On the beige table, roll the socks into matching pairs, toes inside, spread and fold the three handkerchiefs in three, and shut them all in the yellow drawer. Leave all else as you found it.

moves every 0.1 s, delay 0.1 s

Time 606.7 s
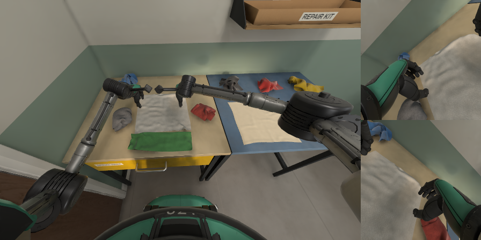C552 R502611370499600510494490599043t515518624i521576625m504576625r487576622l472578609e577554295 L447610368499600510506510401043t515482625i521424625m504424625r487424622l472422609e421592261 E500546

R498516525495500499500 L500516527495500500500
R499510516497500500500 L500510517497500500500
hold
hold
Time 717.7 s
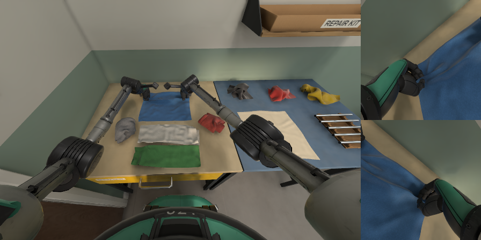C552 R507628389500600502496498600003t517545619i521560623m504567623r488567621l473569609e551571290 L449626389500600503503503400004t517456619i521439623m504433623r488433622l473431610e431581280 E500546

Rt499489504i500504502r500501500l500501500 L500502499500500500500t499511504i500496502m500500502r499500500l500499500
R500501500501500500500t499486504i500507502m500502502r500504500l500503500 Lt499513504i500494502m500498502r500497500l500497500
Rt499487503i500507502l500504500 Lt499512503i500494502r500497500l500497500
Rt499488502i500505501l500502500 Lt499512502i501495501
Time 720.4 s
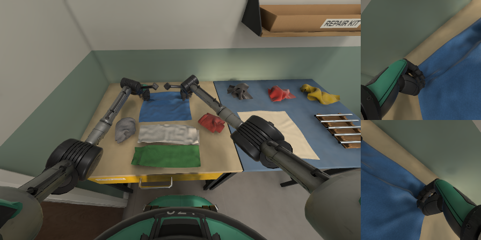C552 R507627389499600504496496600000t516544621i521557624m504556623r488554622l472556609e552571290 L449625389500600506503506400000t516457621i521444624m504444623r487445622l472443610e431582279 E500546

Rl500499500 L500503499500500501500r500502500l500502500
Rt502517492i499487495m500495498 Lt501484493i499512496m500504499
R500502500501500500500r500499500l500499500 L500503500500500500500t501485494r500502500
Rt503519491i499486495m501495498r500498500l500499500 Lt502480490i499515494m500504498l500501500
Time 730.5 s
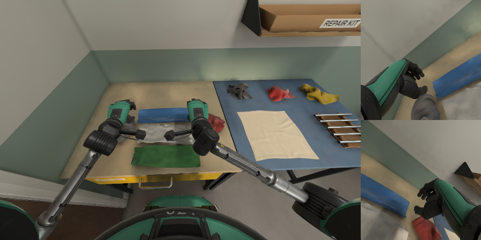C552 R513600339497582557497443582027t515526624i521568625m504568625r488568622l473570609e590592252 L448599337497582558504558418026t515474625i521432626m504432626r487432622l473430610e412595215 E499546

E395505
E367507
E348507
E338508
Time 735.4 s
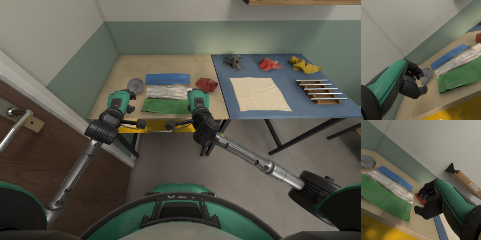C556 R514599340498582557498443582027t515526624i521568625m504568625r488568622l473570609e590591256 L449598339498582558503558418026t515474625i521432626m504432626r487432622l473430610e412594221 E500550

B434496503
B440496503
B447497503
B455498502
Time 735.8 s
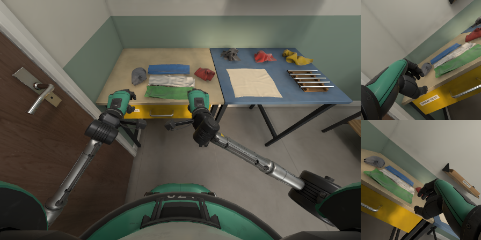C556 R514599340498582557498442582027t515526624i521568625m504568625r488568622l473570609e590591256 L449598339498581558503558419026t515474625i521432626m504432626r487432622l473430610e412594221 E500550

B464498501
B474498501
R500501502 B485499501
hold
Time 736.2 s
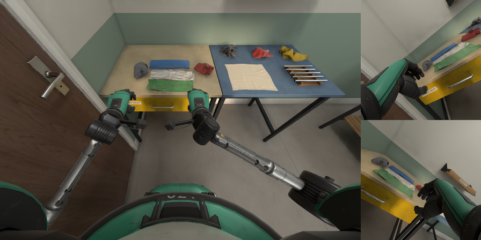C556 R514599340498582557498442582027t515526624i521568625m504568625r488568622l473570609e590591254 L449598339498581558503558419026t515474625i521432626m504432626r487432622l473430610e412594219 E500550

hold
hold
hold
hold
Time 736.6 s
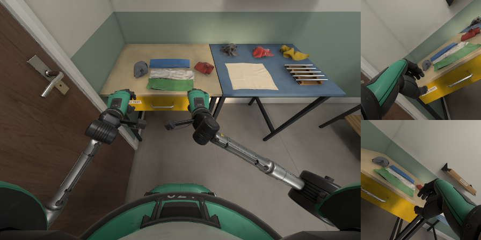C556 R514599339498582557498443582027t515526624i521568625m504568625r488568622l473570609e591591252 L449598339498582558503558418026t515474625i521432626m504432626r487432622l473430610e412593217 E500550

hold
hold
hold
R508498505499502500500t500497500i500502500m500503500r500503500l500503500 L506511508501501499500t500501500i500499500m500499500r500499500l500499500
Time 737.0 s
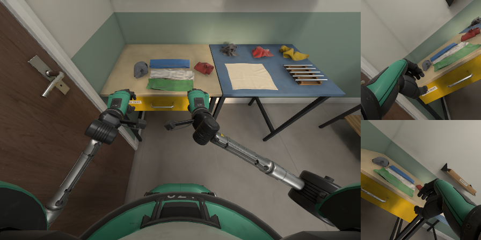C556 R514599340498582557498443582027t515526624i521568625m504568625r488568622l473570609e590591252 L449598339498582558503558418026t515474625i521432626m504432626r487432622l473430610e412594217 E500550

R516497509497503500500i500503500 L512521515501502498500t500502500
R520496512496504500500t500495500i500504500m500505500r500505500l500505500 L516527519501503497500i500499500
R520497512496504500500t500498500m500502500r500502500l500502500 L516527520502503497500i500499500m500499500r500499500l500499500
R521497512497504500500t500495500i500505500m500505500r500504500l500505500 L516528519502503497500
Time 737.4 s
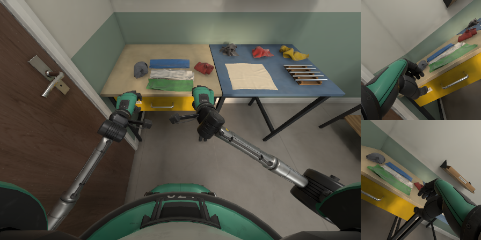C556 R520598343500584554501446584034t515522624i521571625m504572625r488572622l472574609e592590253 L453606345502581559502559419029t514475625i521431626m504431626r487431622l473429610e416596220 E500550

R521496511497504500500t500498500i500502500m500502500r500502500l500502500 L516527518502503497500t501501500i500498500m500498500r500499500l500498500
R520496511497504500500t500494500i500505500m500505500r500505500l500505500 L516526518502503497500i500499500
R520496512496505500500t500498500i500502500m500502500r500502500l500502500 L516527519502503497500t500502500i500499500r500499500
R520497512496505500500t500494500i500505500m500505500r500506500l500505500e506493507 L515527519502503497500t500501500
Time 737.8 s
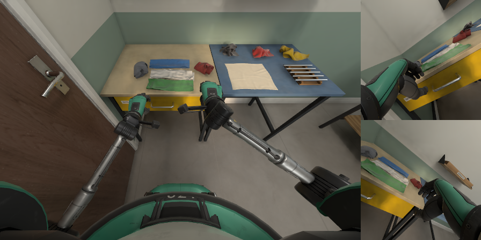C556 R528597348502587550506450586043t515518624i521576625m504576626r488576622l472579609e594588254 L460617353507579561501561421032t515476625i521430626m504429626r487430622l473427610e423599225 E500550

R520496512497504500500t500498500i500502500m500502500r500502500l500502500 L515527519502503497500t500501500i500499500m500499500r500498500l500499500
R520496512497504500500t500494500i500506500m500506500r500506500l500504500 L515527519501503497500t500501500
R520496511496504500500t500498500i500502500m500502500r500501500l500502500 L516526519502503497500i500498500l500498500
R520497511496504499500t500494500i499506500m500506500r500506500l501504500 L515526519502503497500t500501500
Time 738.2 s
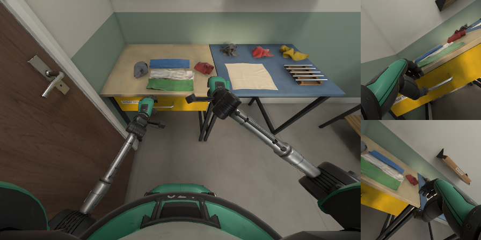C556 R536596352505589545512454588053t515513624i522581625m504581626r488581622l472583609e597585257 L466628361513577562500563422034t515477625i521429626m504429626r487428622l473426610e432602231 E500550

R519497511497504500500 L514525518502503497500
R512497507498503500500 L509516511
Ri500501500l500502500 L504506504
hold
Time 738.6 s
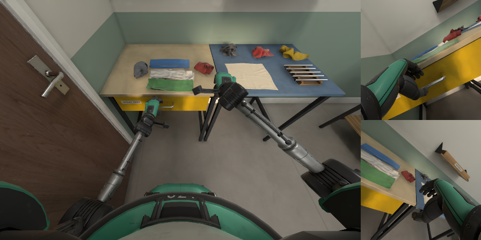C556 R543595355507591541516458590061t514509624i521585625m504585626r488586622l473586609e598584258 L471637367517575563500564423035t515478625i521428626m504428626r487428622l473425610e440603237 E500550

Rl499502500
R500500500
hold
L500504503i500501500r500501500l500501500
L501511507
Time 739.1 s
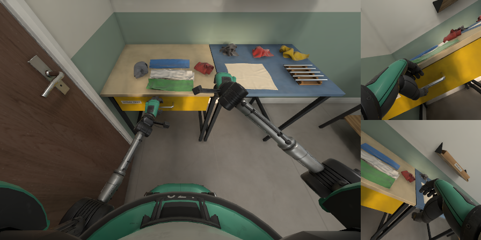C556 R543595356507591541516458589062t514508624i521585625m504585626r488586622l472588609e598584258 L471637367517575563500564423035t515478625i521428626m504428626r487428622l473425610e441603238 E500550

L502516511t500499500i500502500m500501500l500502500
L502517512
L502516511t500497499i500503499m500502499r500501500
L501514509t500499500i500501500
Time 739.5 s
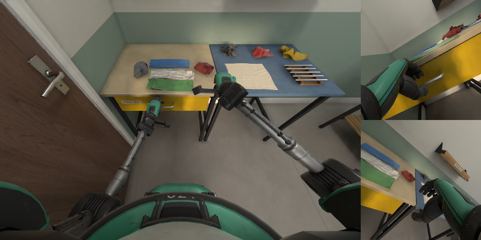C556 R543595356507591541516458589062t514508624i521585625m504586626r488586622l472588609e598584258 L471642371517575563500564423033t515477625i521429626m504429626r487429622l473427610e446602242 E500550

L501511507t500498500i500502500r500502500l500502500
L501506506t500494499i500504500m500502500
L501504503t500499500i500501500m500500501
Li500499500
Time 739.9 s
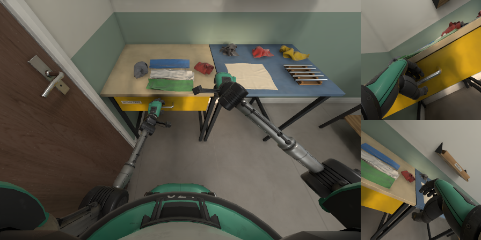C556 R543595356507591541516458589062t514508624i521585625m504586626r488586622l472588609e598584258 L471647375517575563500564423028t515474624i521432625m504431625r487430622l473428610e450601246 E500550

hold
hold
Lt500499500i500502500m500502500r500503500l500503500
L500500501t501492498i500505499m500503499
Lt500498500i500502500m500502500
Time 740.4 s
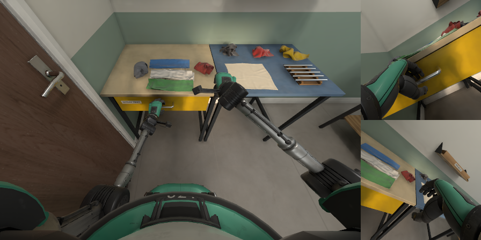C556 R543595356507591541516458589062t514508624i521585625m504585626r488586622l472588609e598584258 L472647375517575563500564423028t515474624i521432625m504431626r487431622l473429610e451601247 E500550

Lt501492498i499504499m500503499
Lt499502501i500499500m500501500
Lt500501501i500501500r500503500l500503500
Lt500493498i500505499m500503499
L500499500t500500501i500499500m500501500
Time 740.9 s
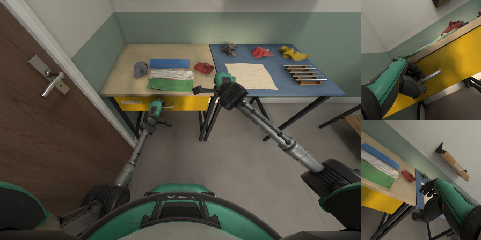C556 R543595356507591541516458589062t514508624i521585625m504585626r488586622l472588609e598584258 L472647375517575563500564423021t515470624i521435625m504434625r487435622l472433610e451601247 E500550

Lt501490497i500504499m500503499
Lt499504502i500499501m500501501
Lt500497499i500502500m500501500
Lt501491497i500504499m500502499r500504500l500504500
Lt502478491i499511496m500506497r500503500l500503500
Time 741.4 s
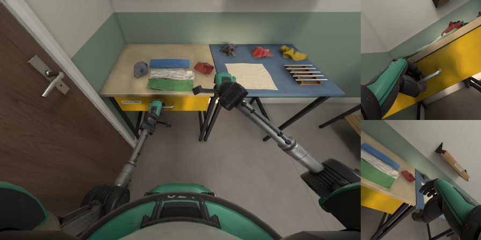C556 R543595356507591541516458589062t514508624i521585625m504586626r488586622l472588609e598584258 L472647375517575563500564423013t515466623i521438625m504437625r487437622l472435610e451601247 E500550

Lt502478491i499511496m500507498r500505500l500504500
L500498501t502480492i499511497
Li500511496
Lt502482493i500510497r500502500l500502500
Lt503478490i500512495m501503498
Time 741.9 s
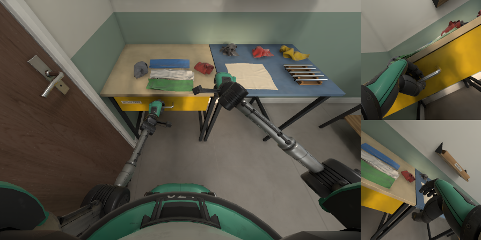C556 R543595356507591541516458589062t514508624i521585625m504585626r488586622l472588609e598584258 L472648375517576563500564423004t516461622i521442624m504442623r487443622l472440610e451601247 E500550

Lt503477489
L500497501t503476489i500514495m500505499r500501500l500503499
hold
Li499513495
Lt503475488
Lm501503498
Ll501502500
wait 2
L500498499
L500500497
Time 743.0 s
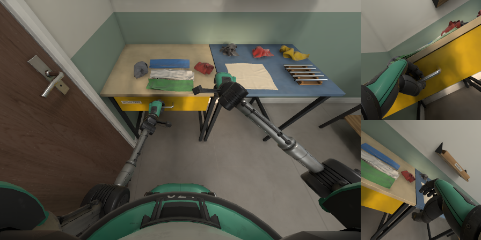C556 R543595356507591541516458589062t514508624i521585625m504586626r488586622l472588609e598584258 L471648375517576563500564423003t516461623i521443624m505444623r487444622l473441610e451601247 E500550

L500500494
L500500491
L499500488498500500500t503475489i500515495m500505498r500502500l500503499
L499500486497500500500
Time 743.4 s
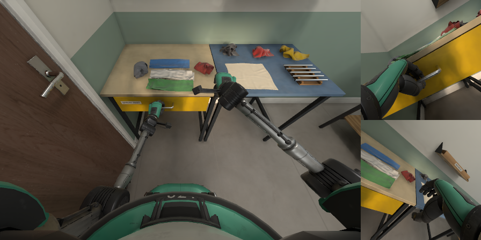C556 R543595356507591541516458589062t514508624i521585625m504586626r488586622l472588609e598584258 L471648373517575563500564423002t516460622i521442624m505443624r487444622l473441610e451601246 E500550

L499500483496500500500
L499499481495500499500i498515493m500506497r501504498
L499499477495500499500
L499499475496499499500
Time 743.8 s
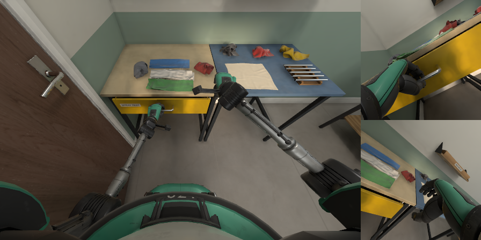C556 R543595356507591541516458589062t514508624i521585625m504585626r488586622l472588609e598584258 L471648367518579559500560420002t516459623i522442625m504443624r488445622l473441610e445602241 E500550

L499499472496499500500
L499499470496500500500
L498499467496500500500
L498499467496499499500
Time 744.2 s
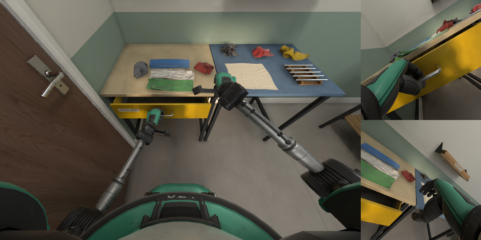C556 R543595356507591541516458589062t514508624i521585625m504586626r488586622l472588609e598584258 L472648357517582555499555417001t516459623i521442624m504444624r488446622l473441610e440603232 E500550

L498499477
hold
hold
hold
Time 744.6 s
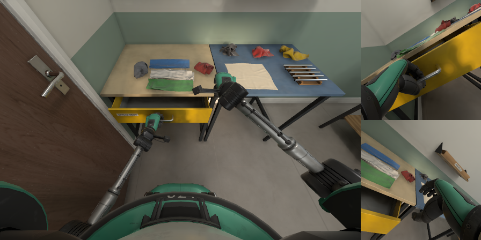C556 R543595356507591541516458589062t514508624i521585625m504586626r488586622l472588609e598584258 L472648349518583552500553415000t516459623i521443624m504445623r488446621l473441610e438603225 E500550

L498498490498500500500
L499498481497500500500
R499499499 L499498475496499500500
L499497474496499500500
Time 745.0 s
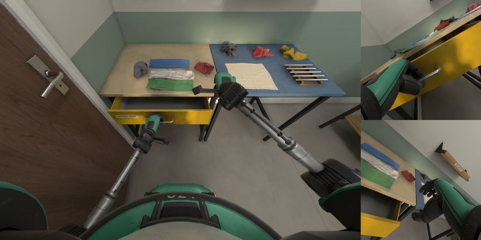C556 R543595355507591541516458589062t514508624i521585625m504586626r488586622l472588609e598584258 L472649345518585550500551414000t517459623i521443624m504445623r488446621l473441610e436602222 E500550

L499497475496500500500t501477488r500501500l501503499
L500498475496500500500e488495483
L500497476496499500500
L500497475496499500500
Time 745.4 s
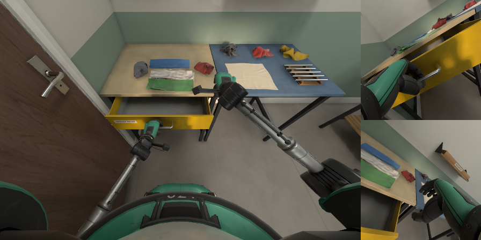C556 R543595356507591541516458589062t514508624i521585625m504586626r488586622l472588609e598584258 L472649335517588545499546411000t516458622i521443624m504445623r488446622l473441609e433601215 E500550

L500497475496500499500
L500497477496500499500
L500497484
hold
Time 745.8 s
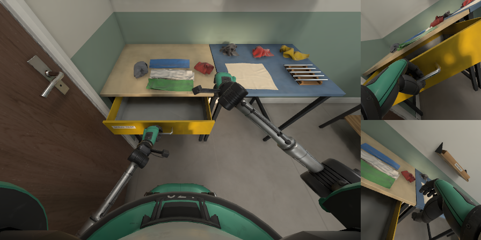C556 R543595356507591541516458589062t514508624i521585625m504586626r488586622l472588609e598584258 L473649326518590540500541409000t516458622i521443624m504445623r488446622l473440609e430598209 E500550

hold
hold
L500497495499500500500
L500497490
L500498486499499500500
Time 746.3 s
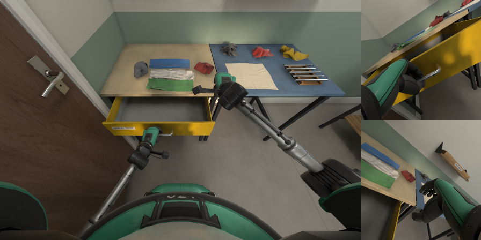C556 R543595356507591541516458589062t514508624i521585625m504586626r488586622l472588609e598584258 L473649325518590540500540408000t516458622i521443624m504445623r488447622l473440609e430598207 E500550

L500498484499499500500
L500498484
L500499485498500500500
L500499486
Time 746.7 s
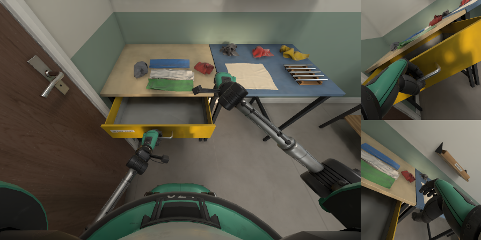C556 R543595356507591541516458589062t514508624i521585625m504586626r488586622l472588609e598584258 L473649320517591538500539408000t516457622i521443624m504446623r488447622l473440609e430596203 E500550

L500499486
L500499490t502479490i499515494r500502499
hold
Lm500503499r500503499
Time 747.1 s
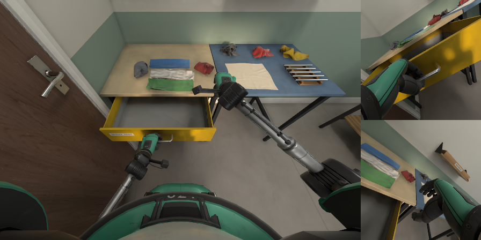C556 R543595356507591541516458589062t514508624i521585625m504586626r488586622l472588609e598584258 L473649315517591537500538407000t516456621i521444624m504446622r488447621l473440609e430595199 E500550

hold
L500498499
L500498496499499500500
L500498492
L500498490
L500498489
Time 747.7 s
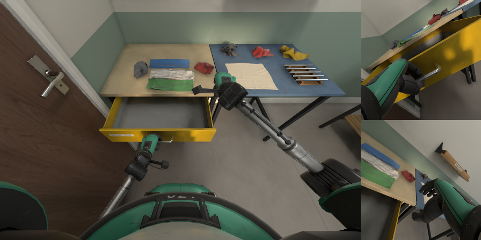C556 R543595356507591541516458589062t514508624i521585625m504586626r488586622l472588609e598584258 L473650314517592536500537407000t516456621i520444624m504447623r488448621l473440609e430594198 E500550

L500498490499500500500
L500498490
L500498490
L500498490
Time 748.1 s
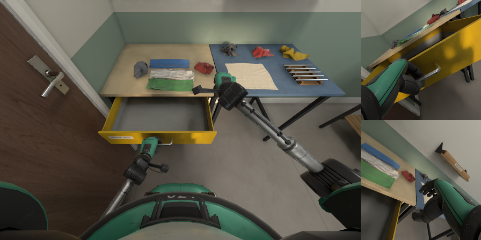C556 R543595356507591541516458589062t514508624i521585625m504586626r488586622l472588609e598584258 L473650310517592535500536407000t516456621i520444624m504447623r488448621l473440609e430593196 E500550

hold
hold
hold
Lt502484493i500512495l500503499
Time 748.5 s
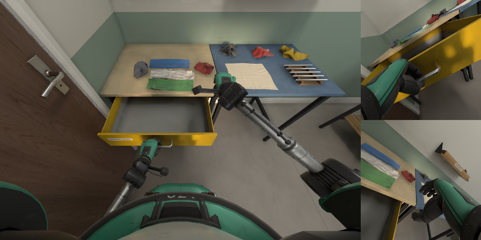C556 R543595356507591541516458589062t514508624i521585625m504586626r488586622l472588609e598584258 L473650308517592535500536407000t516456621i520444624m504447622r488448621l473440609e430592194 E500550

Lt500495498i500504499m500501500r500501500l500501500
Lt500501500i500499500m500499500r500499500l500499500
Lt500501500i499499500m500498500r500498500l500498500
Lt500501500i500498500m500498500r500497500l500498500
Lt500501500i500498500m500498500l500498500
Lm500498500
Lt500500499
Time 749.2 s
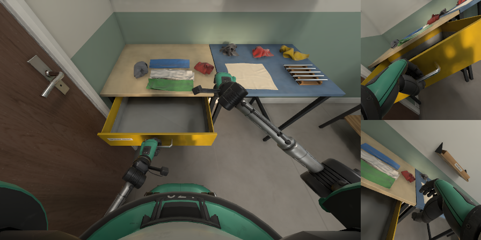C556 R543595356507591541516458589062t514508624i521585625m504586626r488586622l472588609e598584258 L473649308518592535500536407002t515460622i520440624m504444623r488445621l473438610e431592193 E500550

Lt500502499i500498499m500498499r500498500l500498500
Lt500508501i500495500m500493501r500491500l500495500
Lt500511502i500494501m500493502
Li500496501r500492500
Lt500507502i501497501m500495502r500494500l500497500
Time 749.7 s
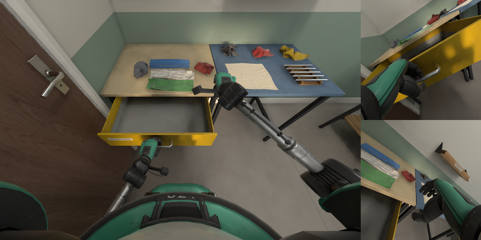C556 R543595356507591541516458589062t514508624i521585625m504586626r488586622l472588609e598584259 L473649308517592535500536407015t515466623i520436624m504437624r488438621l473433610e431592193 E500550

Lt500506501i501497500m500494501r500494500l500496500
L499500500m500493501r500496500
Li500498500m500494500
L499499500m499494500
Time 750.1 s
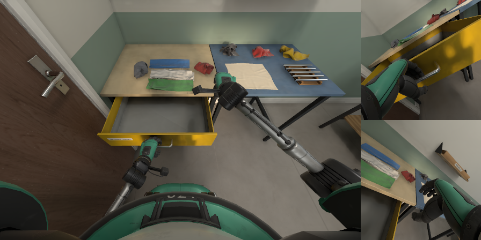C556 R543595356507591541516458589062t514508624i521585625m504586626r488586622l472588609e598584259 L473649308517592535500536407027t515474624i521432625m504433625r488431621l473429610e431592193 E500550

L499496499501500500500
L499491496503500500500
L498485493504500500500
L497481491504500500500m500501500
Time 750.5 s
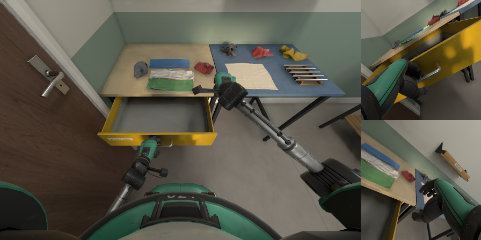C556 R543595356507591541516458589062t514508624i521585625m504586626r488586622l472588609e598584258 L473648307517591537500538407031t515475624i521431625m503428625r488430621l473429610e431591191 E500550

L496478492504500500500m501503500
L497477494504500500500t500502500i500498500m501501500r500498500l500498500e497490488
L497476497505499501500e501491489
L497474500506498502500t500503500i500497500m500498500r500497500l500497500e506493489
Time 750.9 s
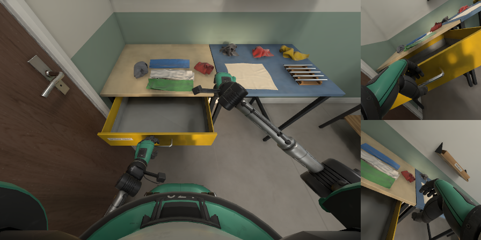C556 R543595356507591541516458589062t514508624i521585625m504586626r488586622l472588609e598584259 L472639304518589542500543410030t515475624i521431625m504430625r488430621l473428610e431587186 E500550

L498473501506498503500t500503500i500497500m500498500r500497500l500497500e506494491
L498472502506499503500t500503500m500498500e502495493
L498474503507499503500t500503500i500497500m500497500r500497500l500497500e503495493
Rt501497500i500502500m500502500r500502500l500502500 L498478505506498503500t500503500e502499498
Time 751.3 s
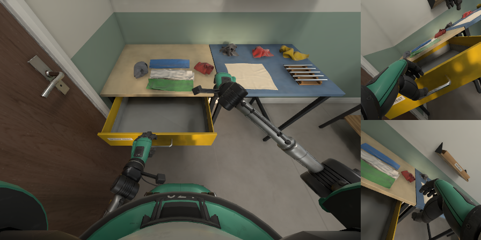C556 R543595356507591541516458589062t514508624i521585625m504586626r488586622l472588609e598584259 L470628305514586550500550414037t515479624i521427625m504427625r487426621l473425610e432584182 E500550

R501498502499501503500i500503500m500503500r500503500 L498482511504499503500t500504500i500496500m500496500r500496500l500496500
R501497505497503506500t500498500m500502500r500502500 L498485519501501503500i500498500m500498500r500498500l500498500
R502495509496504507500t500496500i500504500m500504500r500504500l500502499 L497488529499501503500t500505500i500495500m500495500r500495500l500495500
R502494512495504507500t500498500i500502500m500502500r500502500 L496490538499501503500t500502500i500498500m500498500r500498500l500498500
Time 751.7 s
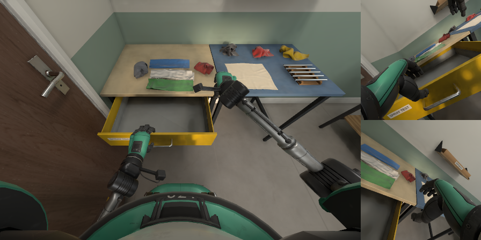C556 R543594357504592540519460590067t515506624i521588625m504588626r488588622l472590609e597584259 L469620309510583555499555417044t515483624i521423625m504423625r487423621l473421610e429586185 E500550

R503492515495504507500t500495500i500505500m500505500r500505500l500505498 L496491545499501503500t500505500i500494500m500495500r500494500l500495500
R503491516495504507500t500498500i500502500m500502500r500502500l500504498 L497491548499501503500t500502500i500498500m500498500r500498500l500498500
R503491517496504507500t500494500i500505500m500505500r500505500l500507497 L497489548499501503500t500506500i500494500m500494500r500494500l500495500
R503492516496504507500t500497500i500502500m500502500r500502500l500504498 L496488546499502503500t500502500i500499500m500498500r500499500l500499500e487509554
